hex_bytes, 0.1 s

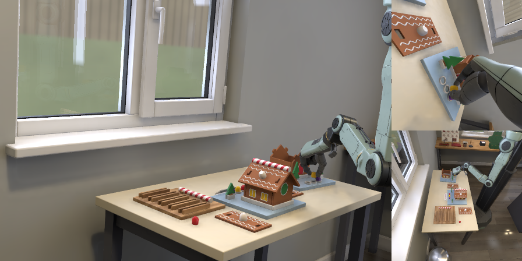R 496 445 1895, 27 87 40, -83 0 56, 3, tips 20 41 148, 21 74 149, 8 53 77, -13 51 68. Base. Camera 501, 1 17 99, 100 -8 0

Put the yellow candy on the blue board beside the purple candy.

80A7FD818800800800FFF800800800800800800800800800800800800800800800
